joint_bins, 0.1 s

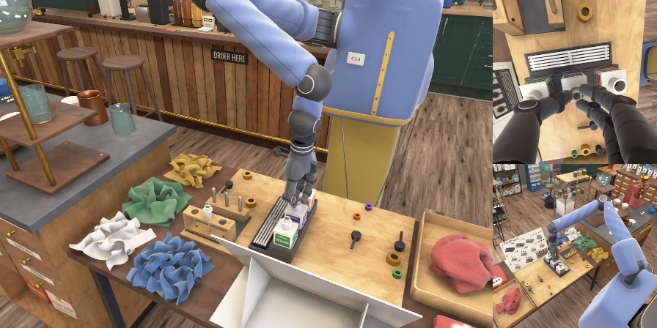R joints 113 21 -121 105 -66 19 1, 725 -60 152, -7 -2 -100, -98 19 7, 8, tips 0 -16 177, 15 17 178, -15 13 179. Torso joints 644. Base. Camera 1486 165 803, -74 -38 -56, -45 89 -1

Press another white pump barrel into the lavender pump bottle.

128 128 128 128 128 128 128 14 128 126 128 128 130 128 128 130 128 128 128 128 128
